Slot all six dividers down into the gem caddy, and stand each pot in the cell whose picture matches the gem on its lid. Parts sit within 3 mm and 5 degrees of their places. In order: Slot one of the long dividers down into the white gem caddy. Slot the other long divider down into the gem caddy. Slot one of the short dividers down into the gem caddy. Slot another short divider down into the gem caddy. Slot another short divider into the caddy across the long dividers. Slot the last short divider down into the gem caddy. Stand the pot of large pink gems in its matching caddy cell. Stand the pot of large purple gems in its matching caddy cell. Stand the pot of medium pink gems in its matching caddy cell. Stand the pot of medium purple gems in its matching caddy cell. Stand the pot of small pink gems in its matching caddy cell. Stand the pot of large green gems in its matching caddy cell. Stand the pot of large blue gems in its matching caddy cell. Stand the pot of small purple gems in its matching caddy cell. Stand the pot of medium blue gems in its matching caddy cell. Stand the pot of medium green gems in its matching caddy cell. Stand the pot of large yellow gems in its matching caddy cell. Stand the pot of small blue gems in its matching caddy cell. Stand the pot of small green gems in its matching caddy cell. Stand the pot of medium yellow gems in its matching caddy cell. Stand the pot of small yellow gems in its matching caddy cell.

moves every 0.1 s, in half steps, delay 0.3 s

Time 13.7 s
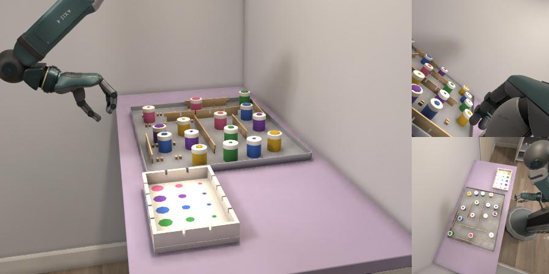C522 R437590516546588513587453513016t516518625i521547620m504550619e450494514

B500500511
B500500522
B500500533
B500500544
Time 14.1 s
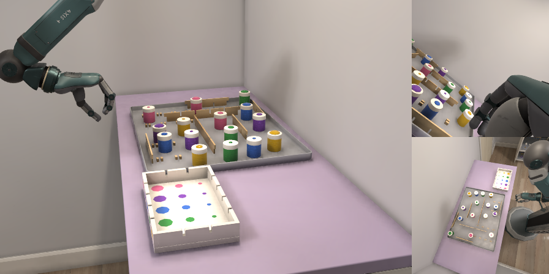C522 R437590517546588513587453514012t515518625i520544618m504544616e450494515

R499500502 B500500554
B500500563
B500500570
B500500575
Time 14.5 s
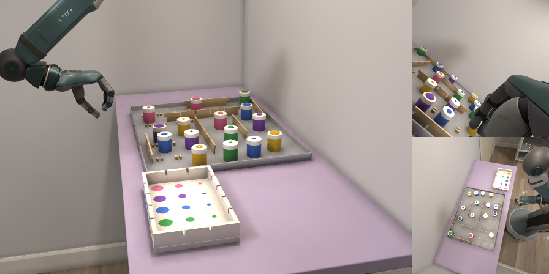C522 R434590526544588518585453524011t515518625i520544618m504544616e447494526

R500500500500500500500 B500500580
B500500583
B500500586
B500500584
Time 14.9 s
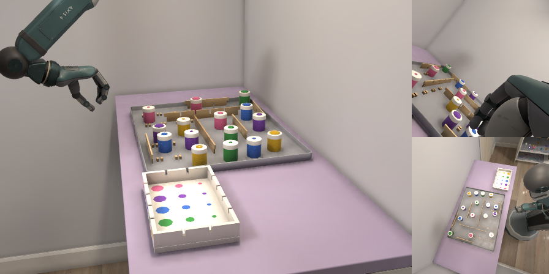C522 R425590542539588527578453541011t515518625i520544618m504544616e438494545

B500500583
B500500580
B500500575
B500500569
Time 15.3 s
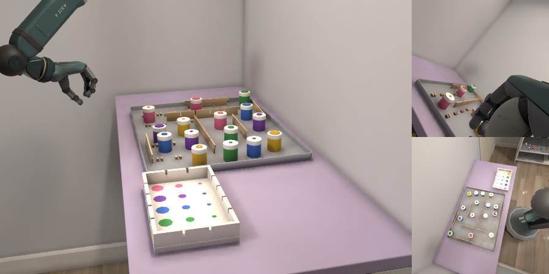C522 R412590558531588536566453559011t515518625i520544618m504544616e424494564

B500500562
B500500554
B500500543
B500500533
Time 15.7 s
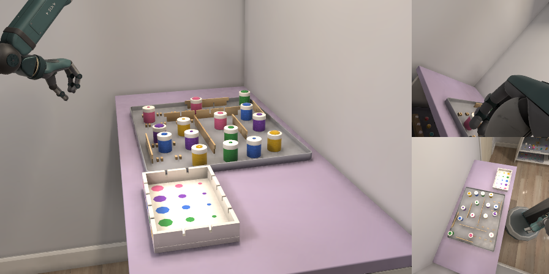C522 R398590569523588541553453571011t515518625i520544618m504544616e409494577

B500500522
B500500511
R503500499 B507500502
B521500499
